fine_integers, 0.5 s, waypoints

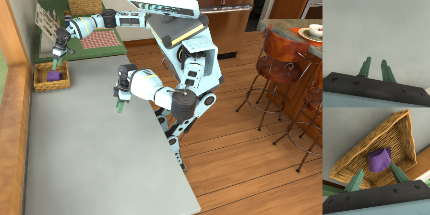R 737 -303 885, 37 11 -92, 35 91 24, 75. L 453 266 940, 26 -1 -97, 3 100 0, 30. Base. Camera 596 1180 1741, -28 -70 -65, -94 33 5
73652,-30259,88536,5591,27240,2593,7469,45340,26571,94006,396,28823,-58,2998,0,0,0

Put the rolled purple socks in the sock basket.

73196,-29945,91462,5479,27334,2232,7769,45357,26538,94002,398,28732,4,2998,-40,-20,1
